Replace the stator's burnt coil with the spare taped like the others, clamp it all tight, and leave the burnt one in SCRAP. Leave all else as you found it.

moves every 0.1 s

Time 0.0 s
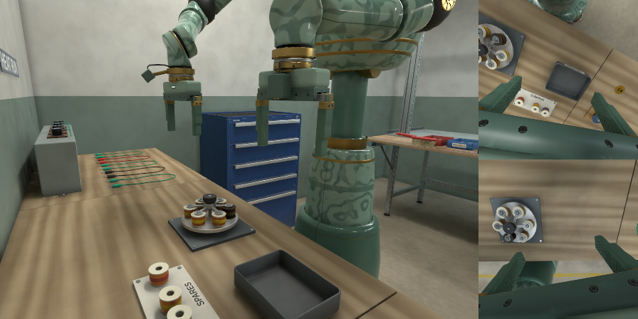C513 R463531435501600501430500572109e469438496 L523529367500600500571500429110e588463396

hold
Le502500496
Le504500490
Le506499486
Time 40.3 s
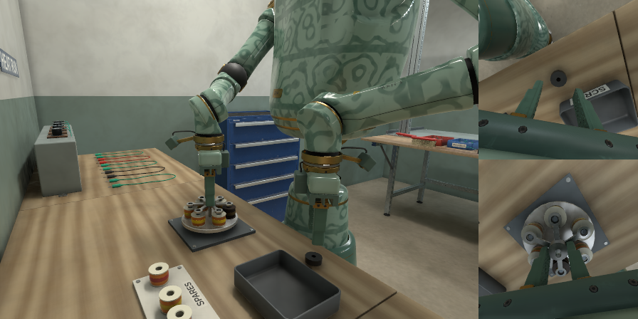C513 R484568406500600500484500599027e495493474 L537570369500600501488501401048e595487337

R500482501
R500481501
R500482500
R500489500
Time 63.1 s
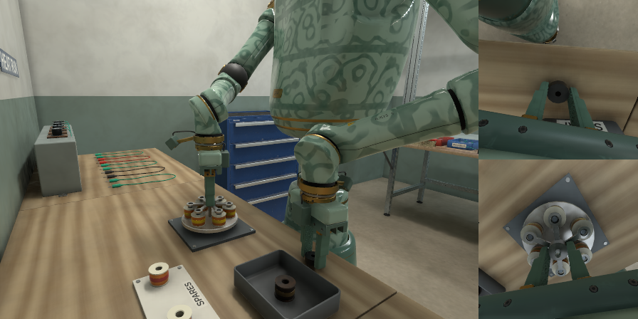C513 R484569406500600500484500599027e495493474 L537584369500600500540500408031e595495345

hold
L501499501
L500494501
L500487500
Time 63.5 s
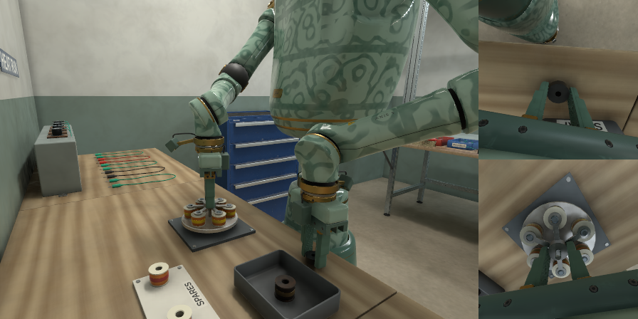C513 R484570406500600500484500599027e495493474 L537583370500600500539500408031e596494345

L500479499
L500475499
L500477500
L500483500
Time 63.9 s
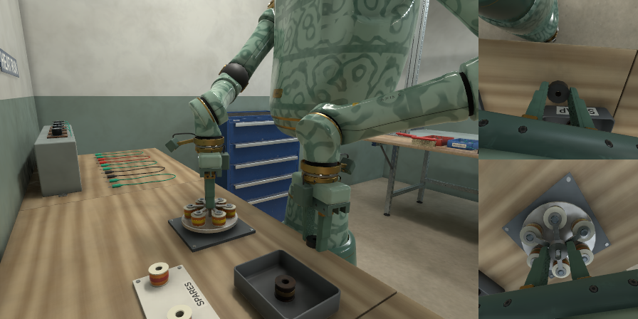C513 R484570406500600500484500599027e495493474 L537574369500600500539500408031e597491341

L500490500
hold
hold
hold
R500501501500500500517
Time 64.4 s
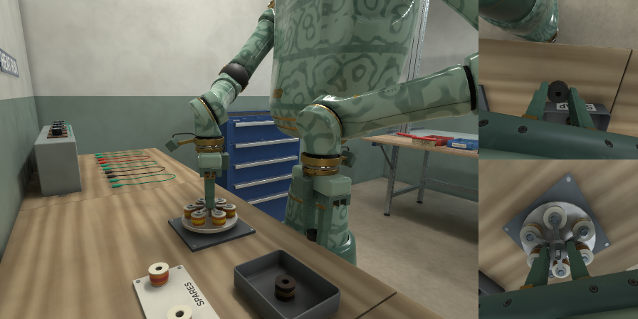C513 R484570406500600500484500599027e495493474 L537571369500600500539500408031e597490340

hold
hold
hold
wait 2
R500494500
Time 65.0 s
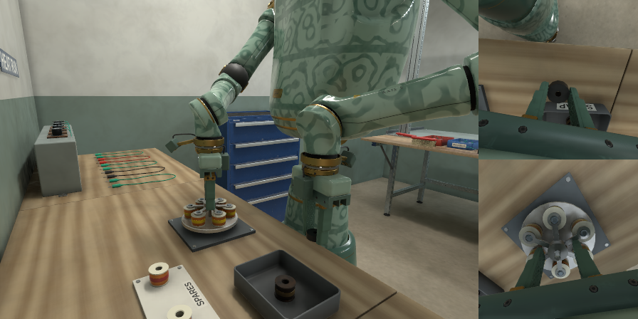C513 R484570406500600500484500599044e495494474 L537571369500600500539500408031e597490340

R500486500
R499477503500500500503e488496509 L497497502
R496471509 L492491505
R489472521500500500513 L483484511500499500500
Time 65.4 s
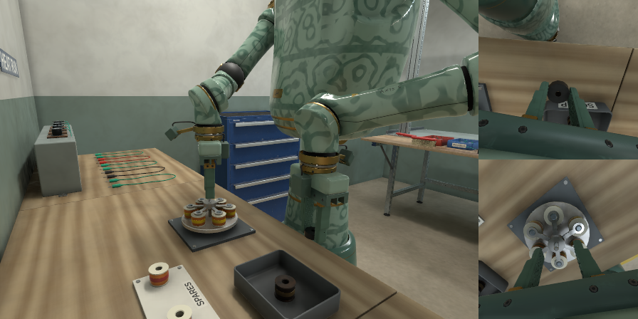C513 R483564407500600500484500599047e491492478 L536570370500600500539500408031e596490340

R480480538 L474477518500497500500
R473486550501500500512 L464476525500490500500
R471488556 L456481529500481500500
R471488557500500500512 L451489532500473500500
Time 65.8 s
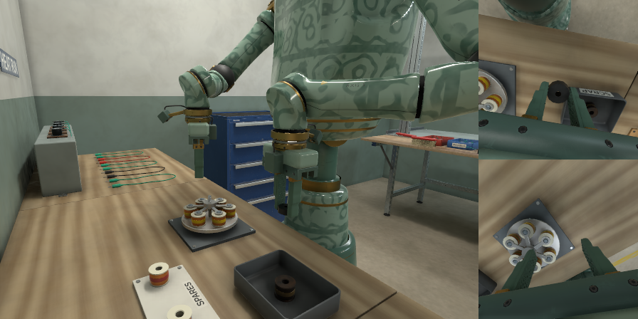C513 R473555425500600500484500599070e483492496 L522561379500600500552500415031e586500348

R470489557 L449496534500467500500
R470488557501500499513 L449499534500464500500
R471488557 L449500534499463500500
R472488555501500500510 L452500533499465500500
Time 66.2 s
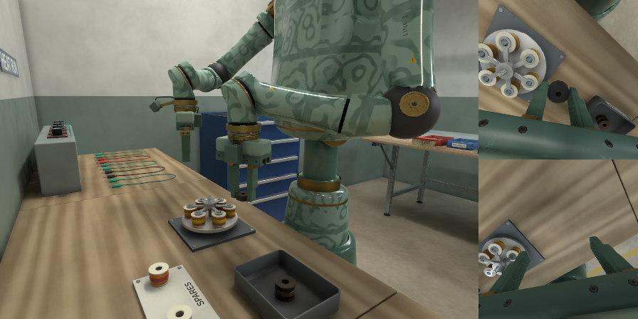C513 R461550449500600500483500599095e479488518 L500561393501600500587499450031e567512370

R473489552 L456500530500467501500
R477491543500500500505 L464500524500473501500
R484493530 L475500517500481501500
R491496518 L486500509500489501500
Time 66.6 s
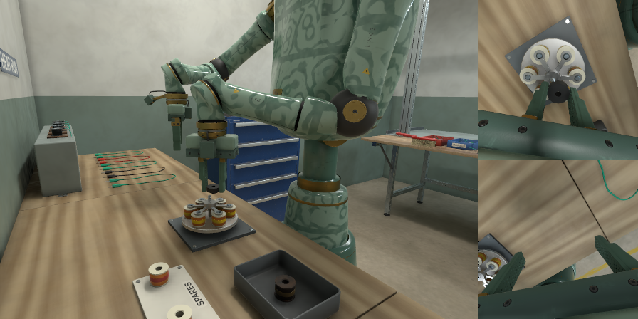C513 R452546467500600499483501599109e480483533 L485561404501600500599499487031e554513385

R497498508 L494500503500495501500
hold
hold
hold
hold
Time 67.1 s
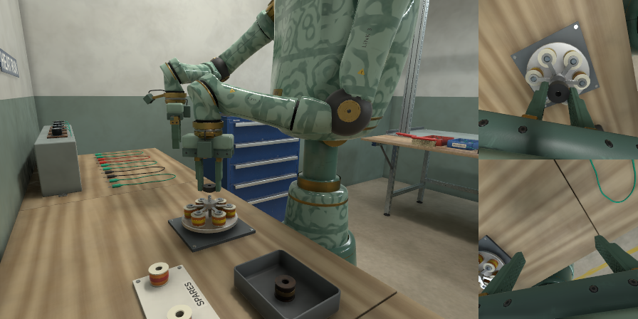C513 R451546469500600500483500599109e480482534 L483561405500600500600500491031e552513387

L501500499
hold
L501500499
hold
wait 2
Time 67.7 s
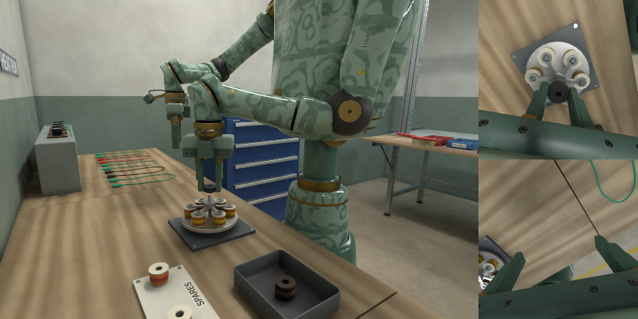C513 R451546469500600500483500599109e480482534 L483561405500600500600500491031e553513386

L500503499
L499506499
L499508499
L500508500
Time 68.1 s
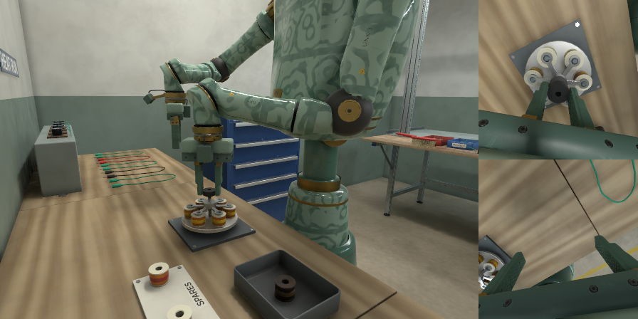C513 R451546469500600500483500599109e480482534 L483564404500600500600500491031e552513386

L501508501
L501508500500501500500
L500505500500507500500
L500502500500517500500e496497487
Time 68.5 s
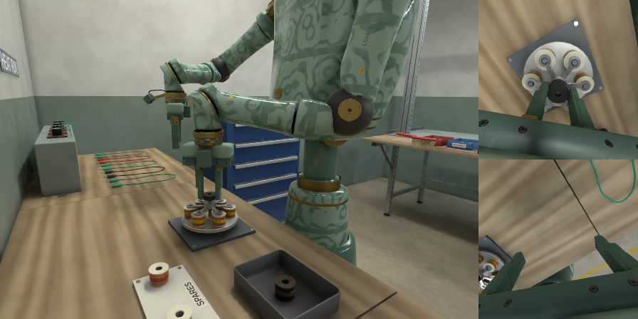C513 R451546469500600500483500599109e480482534 L483566404500600500599500487031e552513384

L500502500500535500500
L500502500500551500500
L500502500500560500500
L500502500500562500500
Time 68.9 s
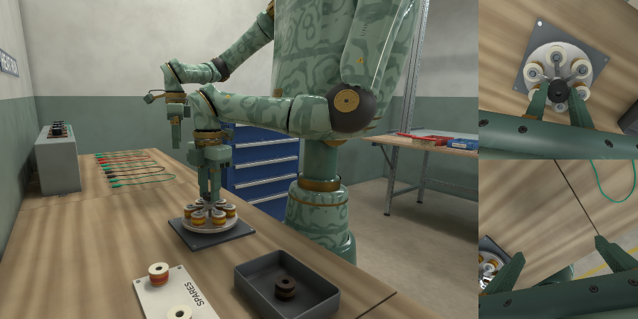C513 R451546469500600500483500599109e480482534 L483566404500600500564500423031e549510375

L500502500500562500500
L500502500500561500500
L500502500500561500500
L500502500500562500500
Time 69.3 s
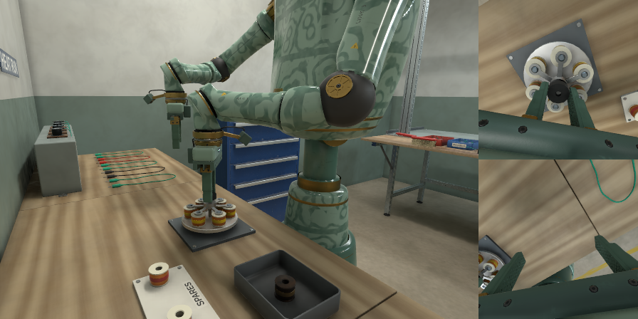C513 R451546469500600500483500599109e480482534 L483566404500600500482500402031e544507367

L500502500500562500500
L500502500500562501500
L500502500500561500500
L500502500500562500500
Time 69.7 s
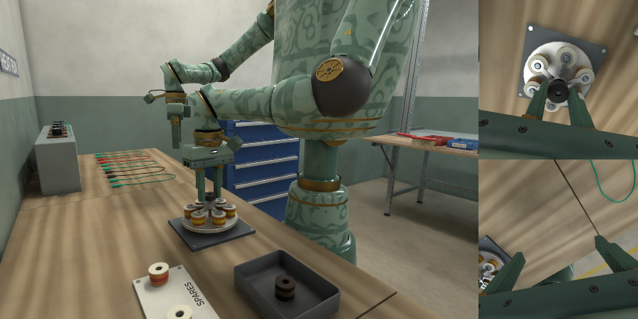C513 R451545469500600500483500599109e480482534 L483566405500600500413500451031e539502361

L500501500500562500500
L500501500500561500500
L500501500500561500500
L500501500500562500500
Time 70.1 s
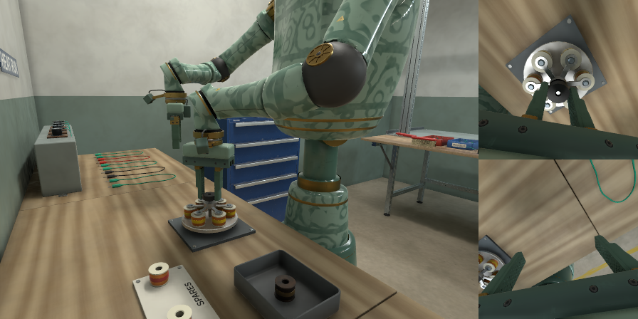C513 R451545469500600500483500599109e480482534 L483566405500600500407500536031e535498356

L500501500500562500500
L500501500500562500500
L500501500500562500500
L500501500500562500500
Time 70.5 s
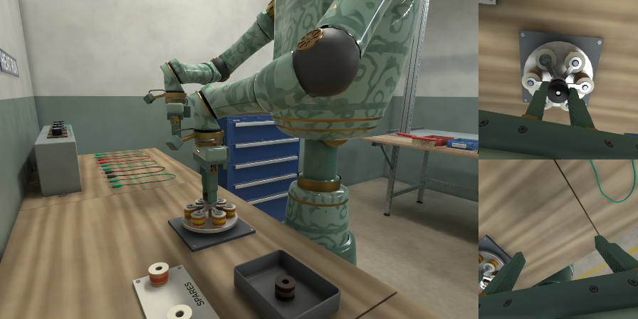C513 R451545469500600500483500599109e480482534 L483566405500600500468500595031e531494354

L500501500500562500500
L500501500500562500500
L500501500500562500500
L500501500500557500500
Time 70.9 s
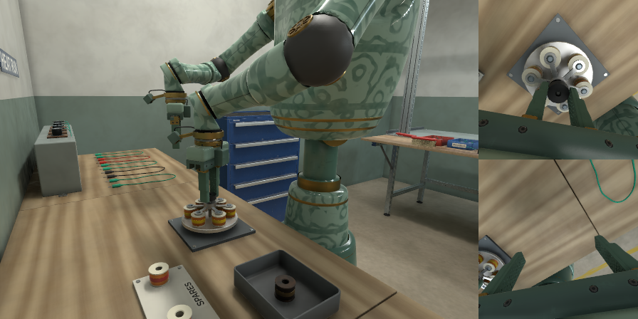C513 R451545469500600500483500599109e480482534 L483566404500600500552500585031e528490352

L500501500500537500500
L500501500500515500500
hold
hold
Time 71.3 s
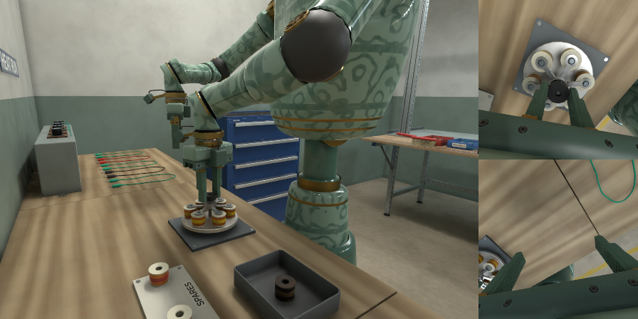C513 R451546469500600500483500599109e480482534 L483566404500600500570500572031e526489351

L500501500500499500513
L500500500500493500500
L500500500500473500500e506506502
L500499500500452500500
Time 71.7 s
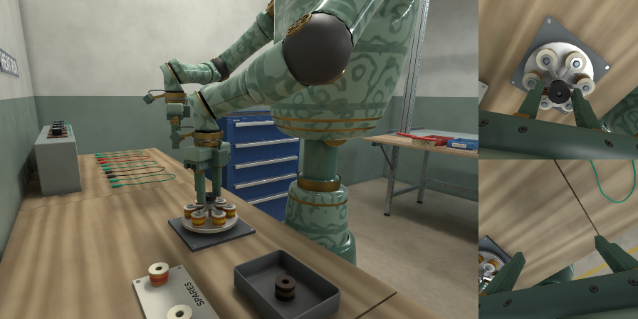C513 R451546469500600500483500599109e480482534 L483566404500600500557500582044e527490352

L501499501500441500500
L501499500500439501500
L500500500500438501500
L500500500500438500500
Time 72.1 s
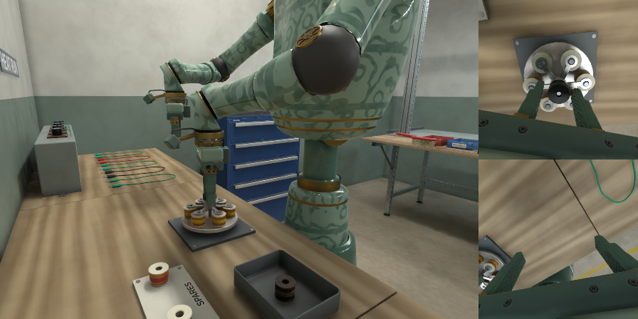C513 R451546469500600500483500599109e480482534 L483566404500600500464499593044e531493353

L500500501500439500500
L500500500500439500500
L501500500500439500500
L501499500500439500500
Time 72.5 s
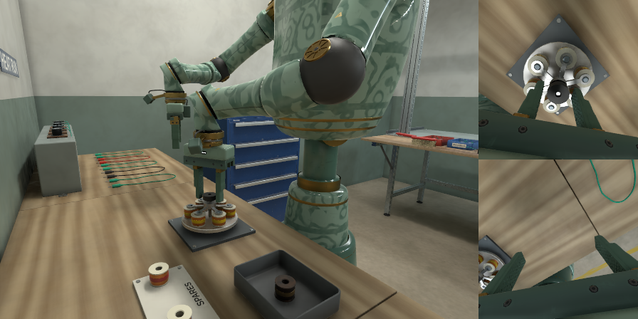C513 R451546469500600500483500599109e480482534 L483566404500600500405500531044e534497355

L500499500500438500500
L500500500500438500500
L500500500500439500500e511512511
L500500500500439500500
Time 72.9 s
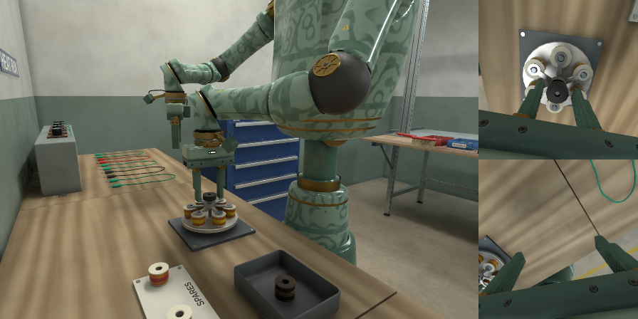C513 R451546469500600500483500599109e480482534 L483566404500600500416500446044e538501359

R500499500 L501500501500439500500
L501500500500438500500
L501500500500438500500
L500499500500439500500
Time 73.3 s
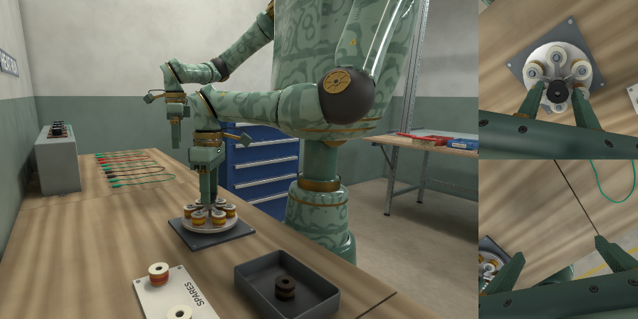C513 R451545469500600500483500599109e480482534 L483566404500600500488500401044e542505364

L500499500500439500500
L500500500500439500500
L500500500500439500500
L501500500500438500500
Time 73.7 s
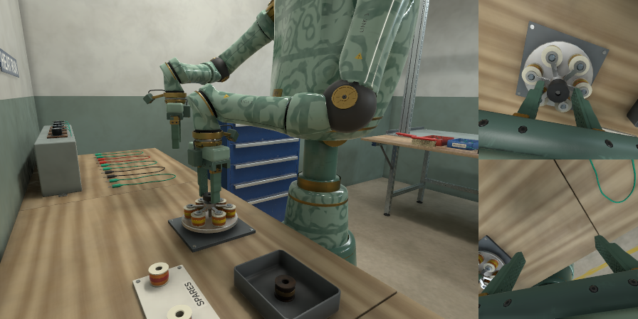C513 R451545469500600500484500599109e480482534 L483566404500600500561500421044e547509372

L501500500500438500500
L500500501499443500460
L500499500499465500460
L500499500500493500461
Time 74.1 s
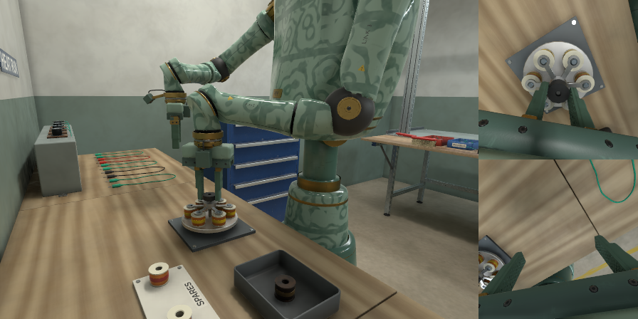C513 R451545469500600500483500599109e480482534 L483566404501600500599500484031e551512382

L500499500500525501500e495496484
L500499500500549501500
L500499500500559500500
L500499500500561500500
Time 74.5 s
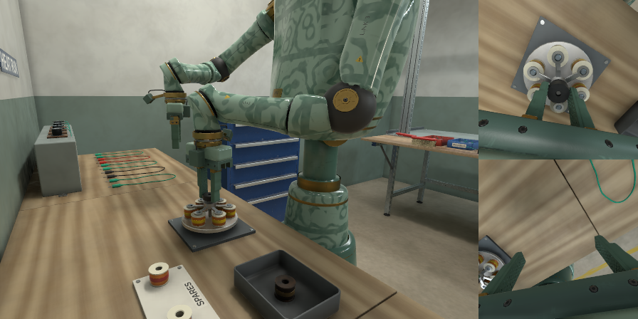C513 R451545469500600500483500599109e480482534 L483566404501600500568500426031e548510374

L501499500500562501500
L501499500500562501500
L501499500500561500500
L501499500500561500500
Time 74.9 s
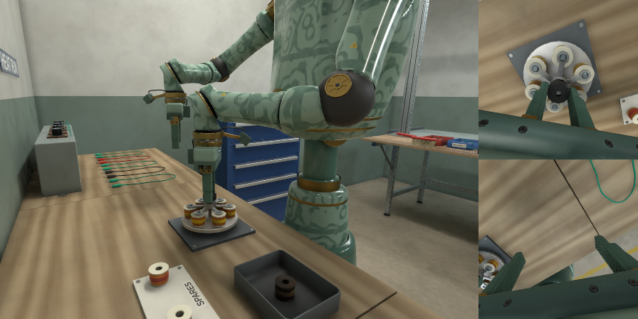C513 R451545469500600500483500599109e480482534 L483566405500600500486500401031e543506366

L501499500500561500500
L501499499500561500500
L501499499500561500500
L501499499500560500500
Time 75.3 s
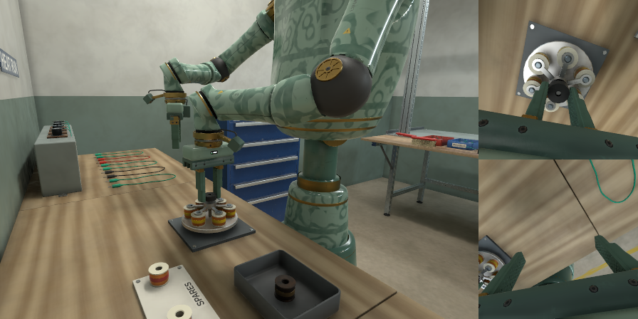C513 R451545469500600500484500599109e480482534 L483566405500600500415500448031e539502360

L500500499500560500500
L500500499500561500500
L500500499500561500500
L500500499499561500500
